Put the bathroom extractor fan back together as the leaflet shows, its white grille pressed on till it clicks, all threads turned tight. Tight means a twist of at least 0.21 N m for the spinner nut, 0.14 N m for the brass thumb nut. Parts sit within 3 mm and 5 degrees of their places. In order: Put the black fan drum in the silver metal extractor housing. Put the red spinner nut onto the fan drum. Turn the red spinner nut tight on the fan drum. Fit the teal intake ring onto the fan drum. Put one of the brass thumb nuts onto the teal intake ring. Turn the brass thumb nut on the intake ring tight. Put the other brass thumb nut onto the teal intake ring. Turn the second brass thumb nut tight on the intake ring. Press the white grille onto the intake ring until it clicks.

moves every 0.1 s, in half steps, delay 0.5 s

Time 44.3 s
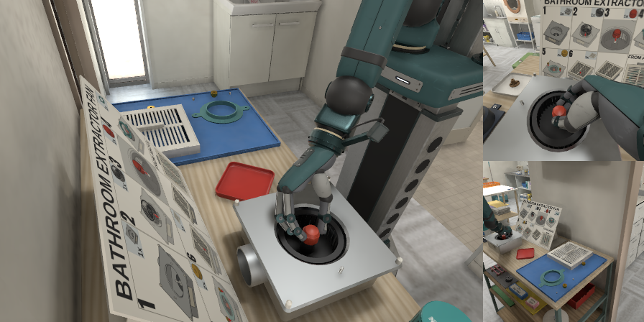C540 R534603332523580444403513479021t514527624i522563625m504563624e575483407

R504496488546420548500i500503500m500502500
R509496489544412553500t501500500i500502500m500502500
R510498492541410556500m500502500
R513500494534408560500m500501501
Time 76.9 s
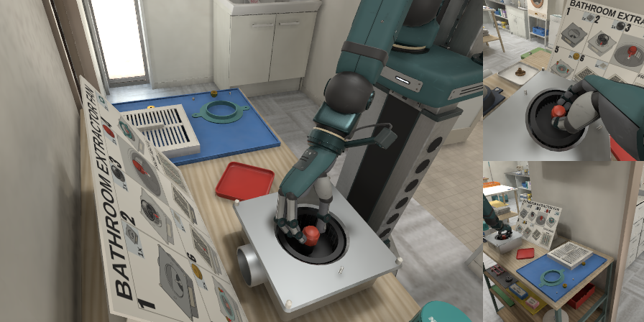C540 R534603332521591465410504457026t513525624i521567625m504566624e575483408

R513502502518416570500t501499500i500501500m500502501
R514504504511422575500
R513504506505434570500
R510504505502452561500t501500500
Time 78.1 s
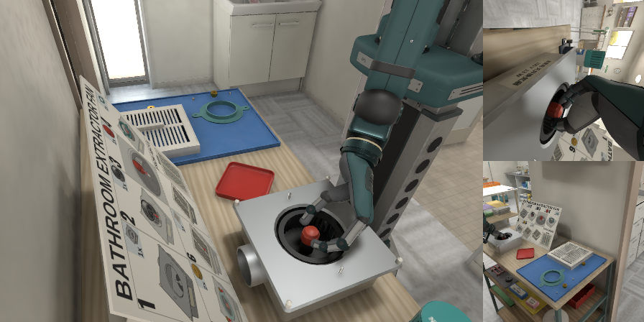C540 R536602332427566481532509406032t515523624i522570625m504571625e581484403

R497498499502514480500i500498500m500495500
R495498498501526466500t500505499m500500499
R492498496496546446500t501509499i499497499m500500499
R490498495494564432500
R488496496490576427500i499495499m500499500
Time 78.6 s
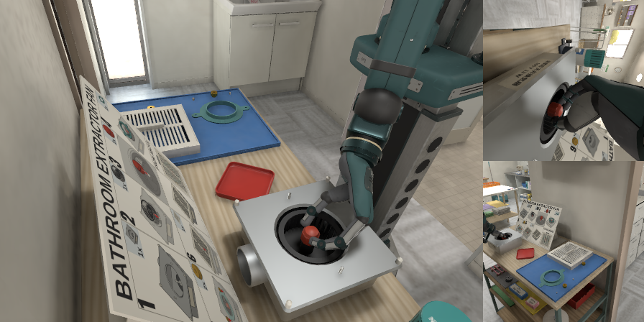C540 R536602332428567482531508405025t515526624i522567625m504566625e581484403

R486498496482584430500t502508498i500494499m500498500
R485500501473588435500t502509498
R487500506467590442500t503511497i500494498m500498499
R491502510460590446500t503512497i499493498m500498499
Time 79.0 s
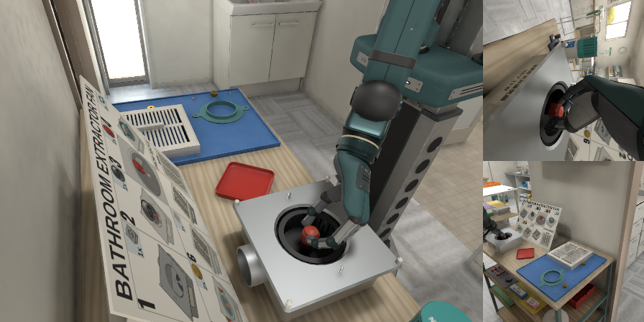C540 R535603332446584494512501401022t514527624i522566625m504563625e580482405

R493504511454588448500t503513497m500497499
R495504510451582451500i499492498
R495504510453570457500
R498502507472542474500
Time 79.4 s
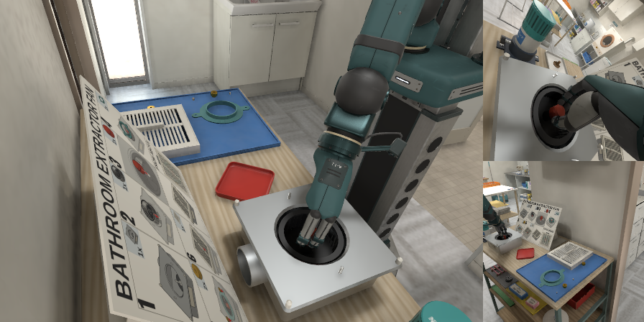C540 R535603332495600500451498413021t514527624i521564625m504563625e578483406

R499500503490514491500
R500500500
hold
hold
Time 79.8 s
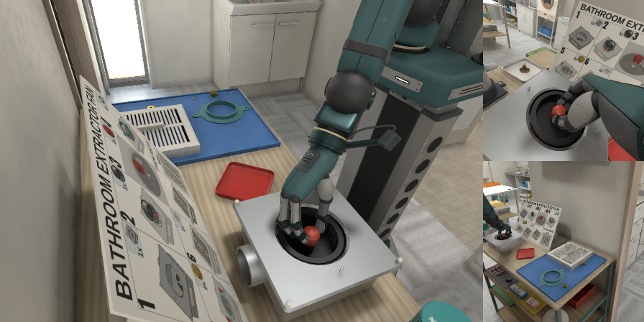C540 R534603332522589460408506461021t514528624i521564625m504563625e575483407

Rt505514497i500494498
hold
R502500499
hold
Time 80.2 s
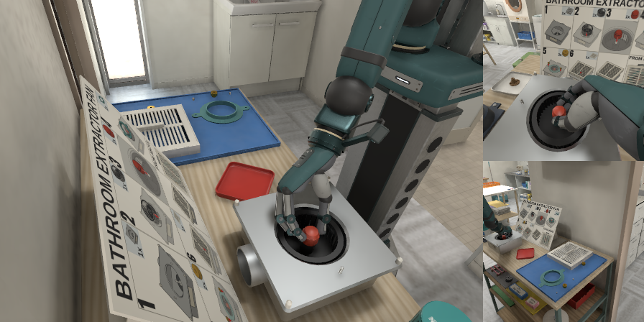C540 R534603333523581445403512478021t513527624i521564625m504563625e575483407

hold
R501500497503498501500t502507498i499497499m500498499
R501500497506492504500t499500500i500499500m500499500
R502498495515476514500t500498500i500502500m500502500
R503498490527458524500t500496500i500504500m500505500
R504498488538438537500t501495500i500506500m500507500
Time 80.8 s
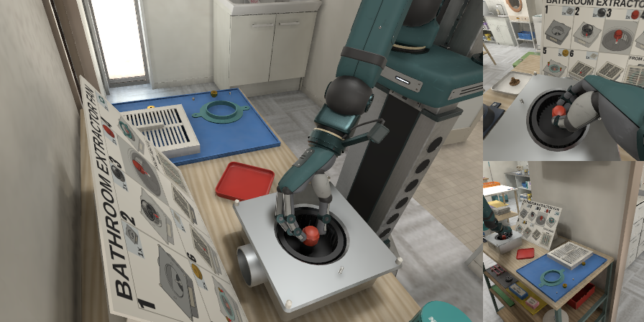C540 R534603333523581445403512477021t514527625i522564625m504564625e575483407

R505498490544422546500t501497500
R507496491544414553500
R510498492540410554500t501501500
R513500494533410558500
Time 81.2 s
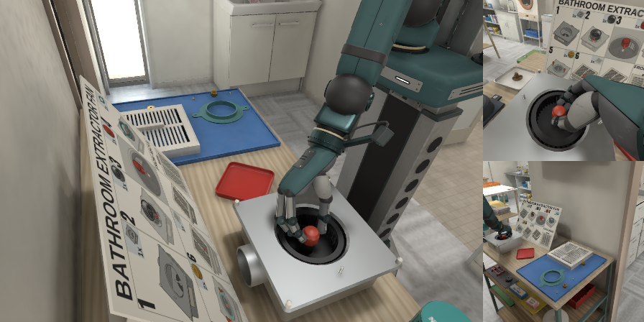C540 R534603332523587456406507466025t514525625i521566625m504565625e575483407

R514500497525412565500
R513500502516416571500
R514502504511422575500
R510504505505436570500
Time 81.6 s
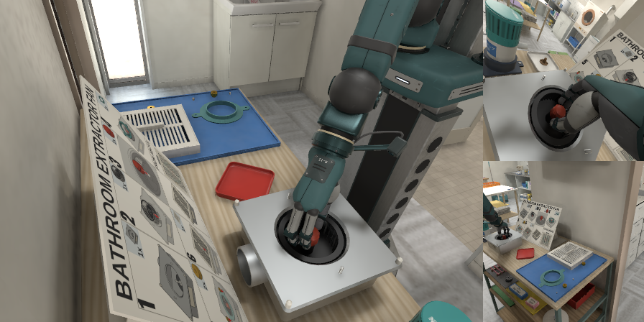C540 R534603332502600495441497419034t515522625i521571626m504571625e577483407

R508504506502452561500
R506502504500474536500
R501502502500492513500
hold
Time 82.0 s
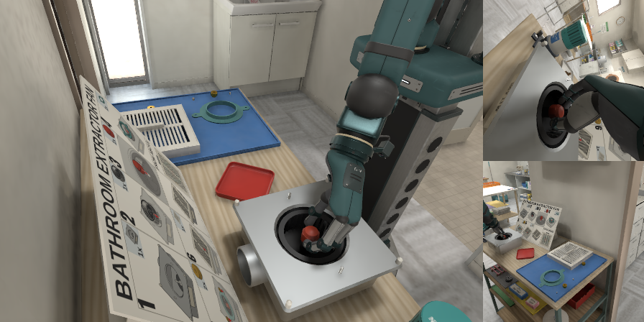C540 R535603331453588498504500400033t515523625i521571626m504571625e580482405

hold
hold
hold
hold
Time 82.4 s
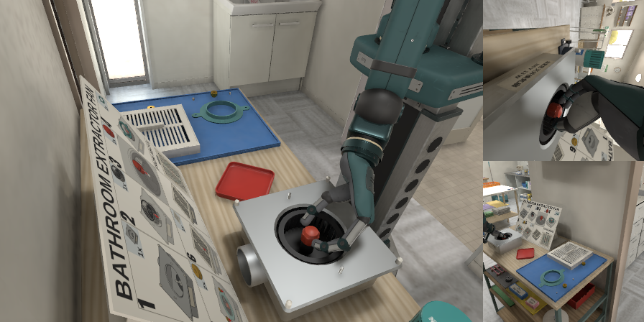C540 R536602332427566481532508406033t515523625i521571626m504571625e581484403

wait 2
Rt500506500i500494500m500490501
R501498502501502497500
R500498500501504496500t500506500i500494500m500495500
R498500501499506492500t500502499m500498499
R497500499500514481500t500506498i499497499m500498499
R495498498502524468500t501510497i499494498m500497499
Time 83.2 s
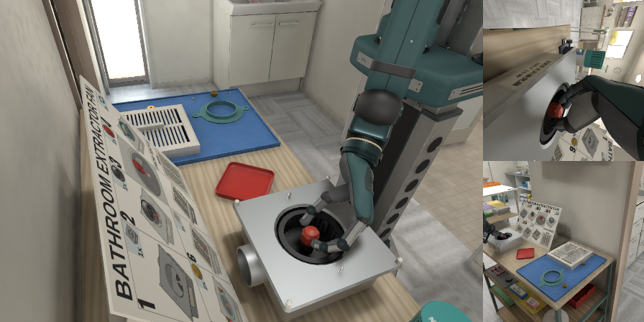C540 R536603332427566481532508406032t515523625i521571626m504571625e581484403

R492496494499544448500t502512497i499493498m500497499
R489496493494564432500i500493498
R488498496488578428500t504512497i500492498m500497499
R487500498482586430500t505513497i500492498
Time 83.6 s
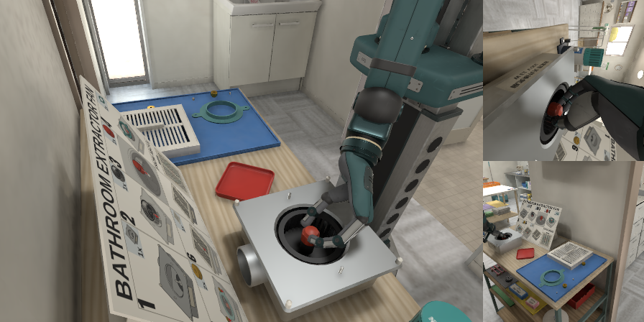C540 R536602332430570484529507405022t515527625i522566626m504562625e581483403

R488502502473588435500
R491504503467590442500
R492506507459590444500
R494506508454588448500
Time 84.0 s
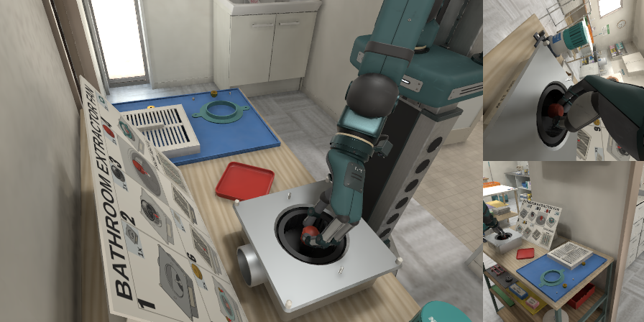C540 R535602332463593502492499400019t513529624i521565625m504560625e580482405

R497506510451582451500
R499506509453570457500t507514497
R501506504472542474500
R501506497490514491500t507512497i499496498m501495498
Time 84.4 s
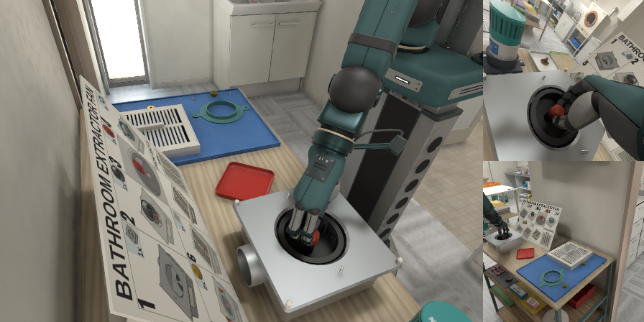C540 R534603332510599489430499428019t513528624i522564625m504560624e577483407

Rt505507498i499499499m501495498
hold
Rt503506499m500497499
R502504495503496503500t501502500i500499500m500499500
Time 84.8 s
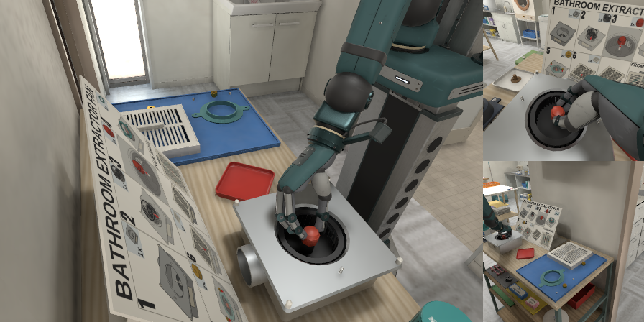C540 R534602333523582447404511475018t514529624i522562625m503562625e575483408

R504504492506490506500t499499500i500501500m500501500
R503504490516476516500t499497500i500503500m500504500
R503504490528458526500t500495500i500505500m500506500
R504502488538436537500t500495500i500507501m500508500
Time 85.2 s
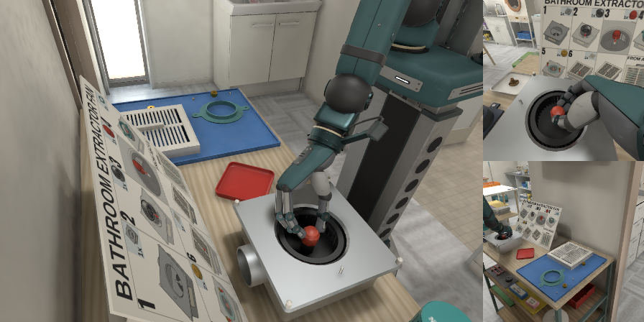C540 R534602333523581445403513478019t515529624i521563624m504562625e575483408

R506498487544420546500m500505500
R507496491544412553500t501499500i500502500
R508498493538412555500m501500500
R511498494531412559500
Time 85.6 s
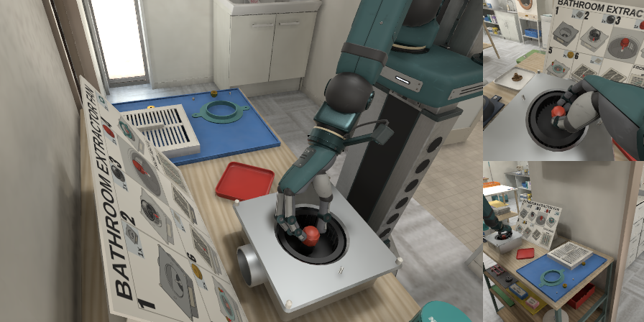C540 R534603332523587456406507466024t514525624i521565624m503565625e575483408

R516500497526412563500t500501500
R515502501518414570500
R514502504511420575500
R510504505505434570500
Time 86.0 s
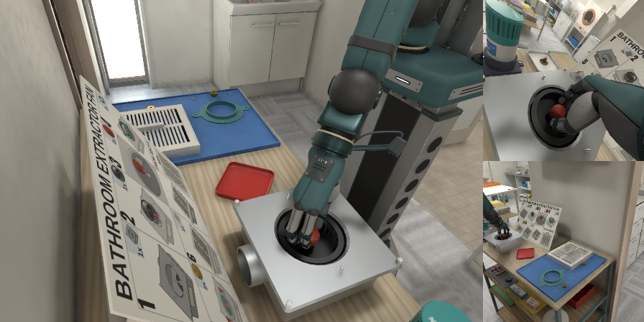C540 R534603332502600496442497419033t515522624i521570625m503571625e577483407

R508504506501452559500
R506502504500474536500
hold
hold
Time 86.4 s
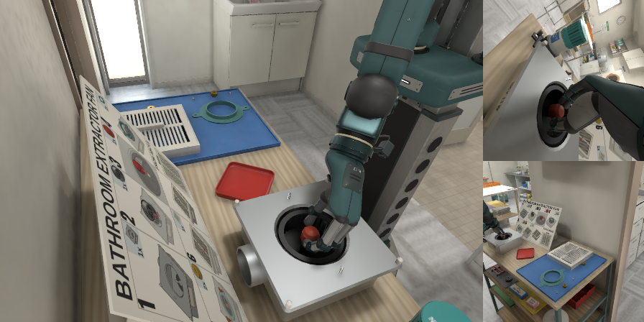C540 R535603332453588498504500400032t515523624i521570625m504571625e580482405

R498500501500500500500
hold
Rt500505500i500496500m500496500
R500500500i500491500
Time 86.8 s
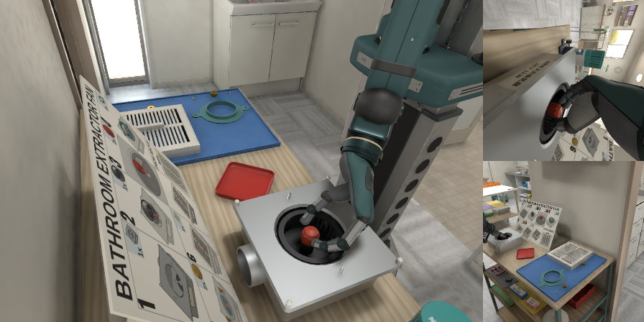C540 R536602332428566481532509406032t515523624i521570625m504571625e581484403

R499500498499502498500t500505500m500496500
R499500498501504496500t500504500i500502500m500496500
R498500501501506491500t500499500m500496500
R496500499500514481500t500501500i499500500m500498500
R494498496499526466500t501506499i500495500m500501500
R492496494499544448500t501511497i500491498m500500499
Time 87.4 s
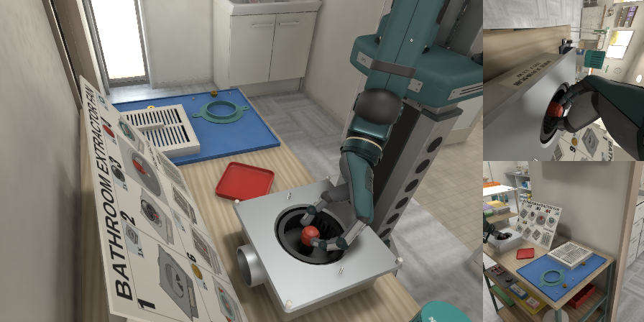C540 R536602332427566481532509406025t515526624i521567625m504568625e581484403

R490496495495564432500t501513497i500492498m500499499
R488498496488578428500t502507498i500495499m499500500
R489498498481584433500t504506499m500501500
R490500501474588437500t505507498
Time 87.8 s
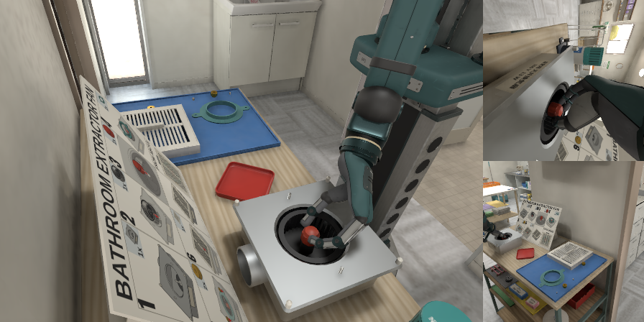C540 R535603332432572485527506404024t515526625i521568625m504563625e581483404

R489500504467590442500t505509498i499494498m500499500
R490502508460590446500t505511498i499493498
R493502511454588448500t505512498m500498500
R495504510451582451500t505513497i499492498
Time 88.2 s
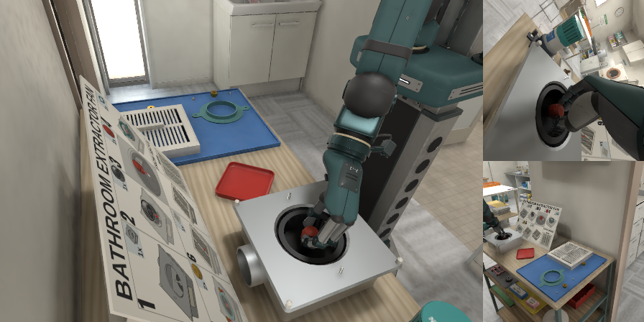C540 R535603332470595503483498401021t512528624i521565625m504563624e579482405

R497504510454570459500m500498499
R498502507471542476500t506513496
R499500503489514491500
hold
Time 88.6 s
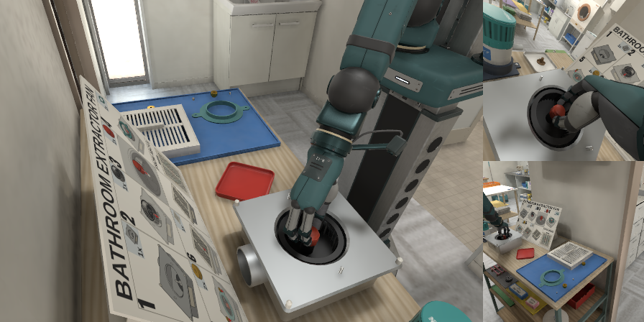C540 R534603332514598484424500435021t513528624i521565625m504564624e576483407

hold
R499500498503496501500t503507499i500496499m500499500
R501498496506490506500t500501500i500499500m500499500
R500498494515476514500t499498500i500502500m500502500
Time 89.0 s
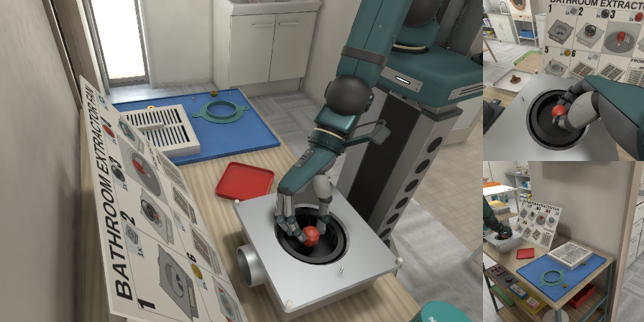C540 R534603333523581447404512476021t513528624i521564625m504564624e575483407

R501498491527460524500t499497500i500504500m500505500
R505498490538438537500t500497500i500505500m500505500
R507498489544420546500m500503500
R507496489543414551500i500503500
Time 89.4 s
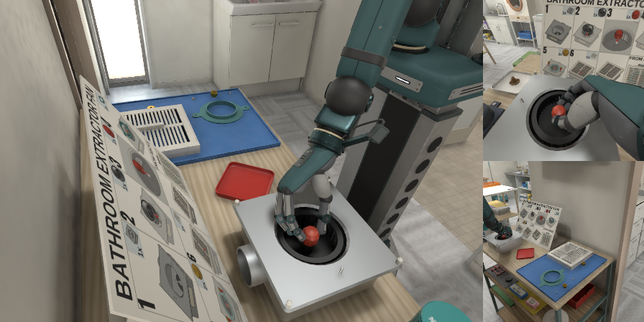C540 R534603333523581447404512477021t514528624i521564625m504564624e575483407

R510498492538412555500t501499500i500501500m500501501
R513500495531410559500m500502501
R514500497524412564500
R513502502518416570500
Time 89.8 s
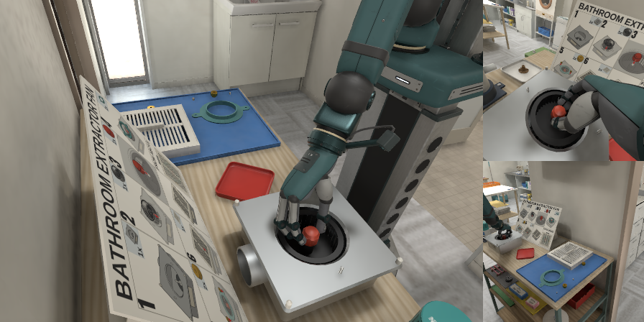C540 R534603332519594471414502450029t514524625i521568626m504568624e576483407

R514502504511420575500
R510502505505436570500
R508504506501452559500
R506504504500474536500
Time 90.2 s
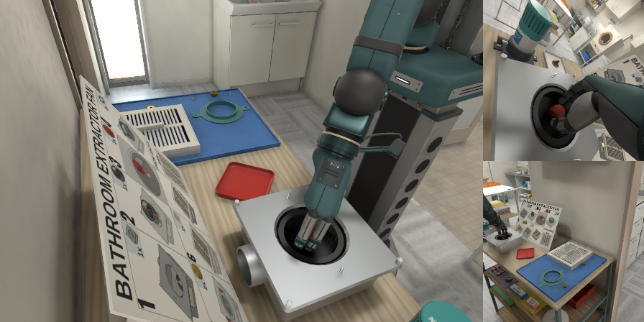C540 R535603332485599503464497407032t514523625i521571626m504570625e578483406

R501502502
hold
hold
Rt501506500i500494500m500495500
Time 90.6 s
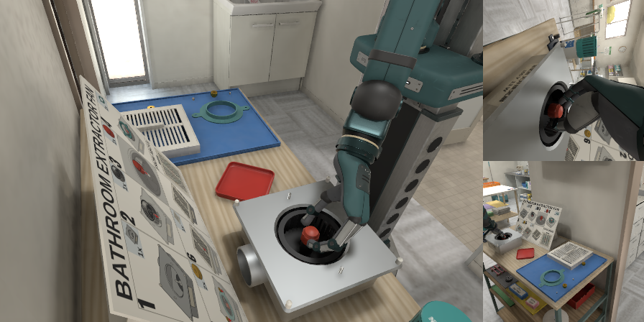C540 R535602332437577489522504402033t515523625i521571626m504570625e581483404

R500498500501502497500
R500498500501502496500t500506500i501494500m500495500
R497500499501506491500t500501500m500495500
R497500499502514480500t500502499m501500500
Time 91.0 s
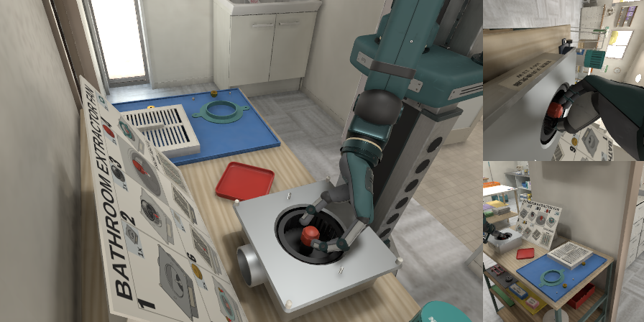C540 R536603332427566481532508406033t515523625i521571626m504570625e581484403

R495498498500524468500t501507498i499495498m500500499
R490498497497544448500t502511497i499493498m500499499
R490498495495564432500t503513497i499492497
R488498496488578428500
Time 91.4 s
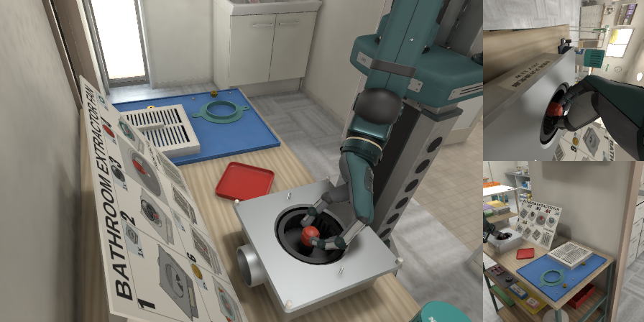C540 R536603332429568482531508405023t515527625i521566626m504565625e581484403

R487498498480584431500i500491497
R487500500474588437500t505513497i500490498m500499500
R491502503467590442500
R492502507459590444500t506513497
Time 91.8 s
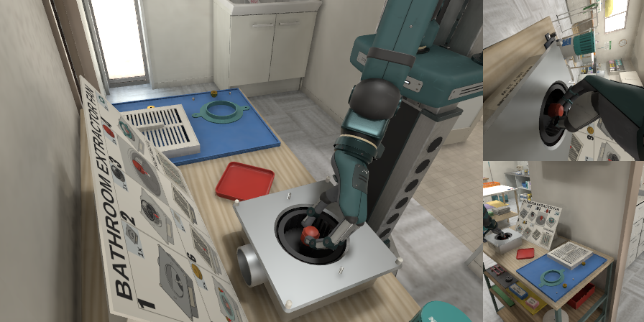C540 R535603332451587497506500400021t513528624i521565626m504563624e580482405

R493504509454588448500i499491497
R495504510452582453500
R497504510454570459500
R499502504471540476500
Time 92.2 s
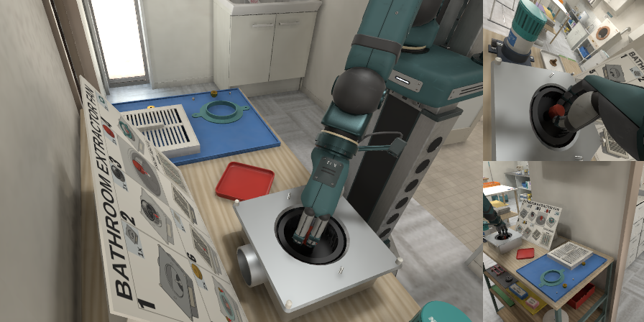C540 R534603332501600497444498417020t513529624i522564626m504563624e577483406

R500500500489514491500
Rt507514496m500498499
hold
Rt505510497i499494498
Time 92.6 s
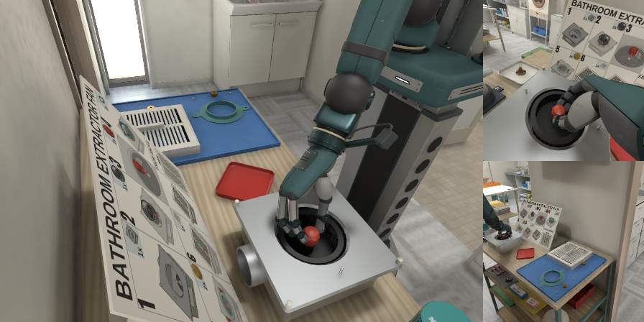C540 R534603333523587456406508467020t513528624i521564626m504563624e575483407

R501500496501496502500t501504499i500498499m500499500
R501498496506490506500t499499500i500501500m500501500
R502498493516476516500t500497500i500503500m500504500
R503498490527458524500t500496500i500505500m500507500
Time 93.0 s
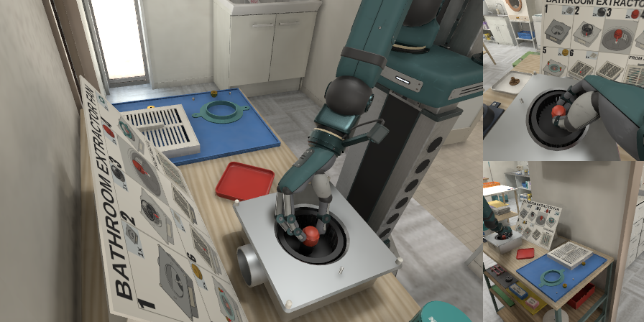C540 R534603333523581446403513478021t513528624i521564625m504564624e575483407

R504498488538438536500t501496500i500506500m500506501
R506496487544422546500t501498500i500504500
R509496489544414553500t501500500
R510498492538410555500
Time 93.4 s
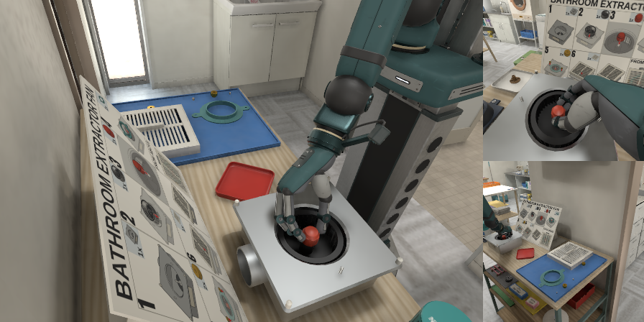C540 R534603333523584450404510472023t513526624i521565625m504564624e575483407

R513500494531410559500t501500500
R514500497524412564500t501500500
R513502502518416570500
R514502504511422575500
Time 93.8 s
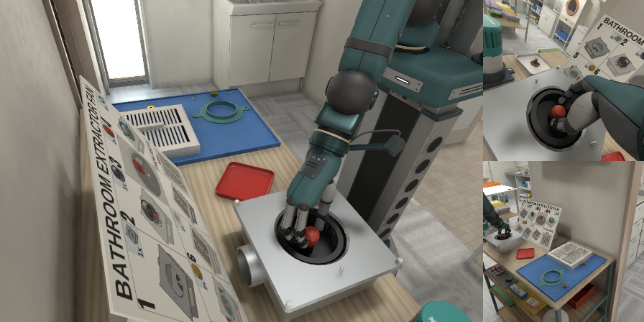C540 R534603332511599487428498430033t514522624i521571625m504570625e576483407

R511504507505436570500
R508504506502452561500
R505502502500474536500
hold
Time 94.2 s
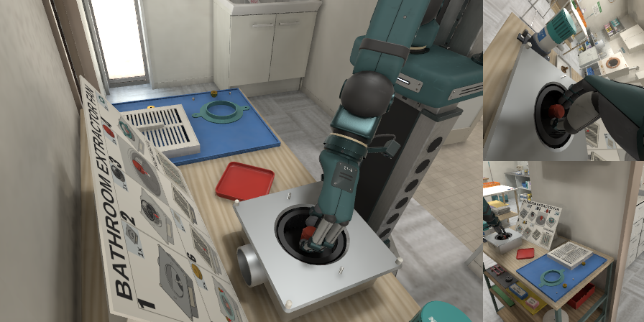C540 R535603331466594502489498401033t515523624i521571625m504570625e579483405

hold
R498500501500500500500
hold
Rt500505500i500494500m500495500
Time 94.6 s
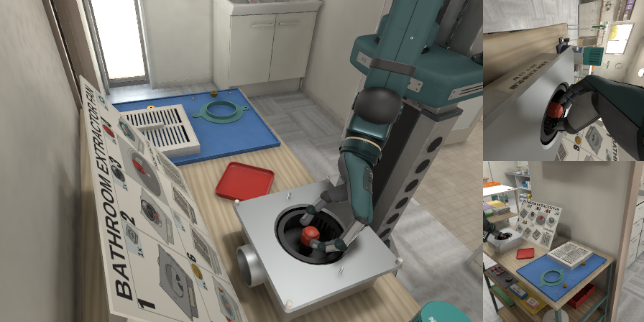C540 R536603332429568482531508405033t515523624i521571625m504570625e581483403

Ri500490500
R500500500501502497500i500495500m500495500
R500500500501502496500t500501500i500499500m500495500
R500498500501506491500t500502500i500497499m500500499
R497498499502514480500t501507498i499494498m500500499
R495498498500526468500t501512497i499491498m500499499
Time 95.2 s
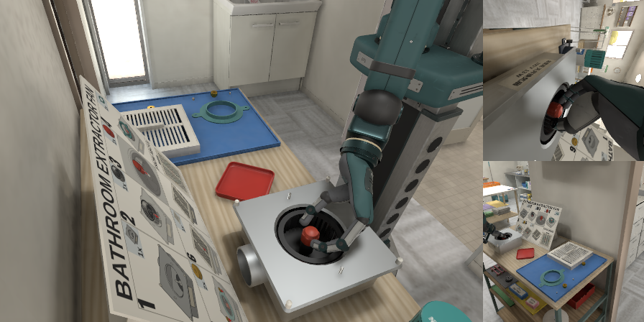C540 R536603332427566481532508406031t515524624i521570625m504569625e581484403

R492498496497544448500t502513497i499491498
R490498495495564432500i500490497m500497499
R488498496490578427500t504512497
R487500498482584430500
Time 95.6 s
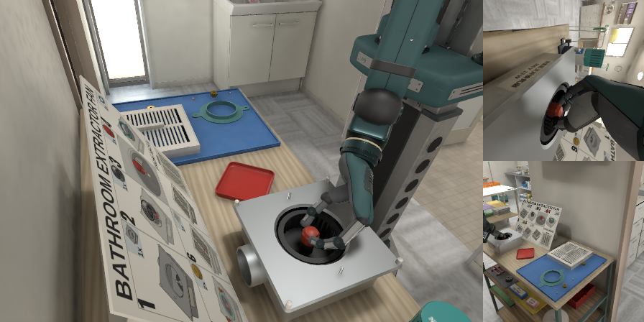C540 R536603332430569483530508405023t515526625i521565626m504563625e581483403

R488500502474588437500t506512497i499490497m500499500
R491502505465590442500
R492504507460590446500
R493504509454588448500
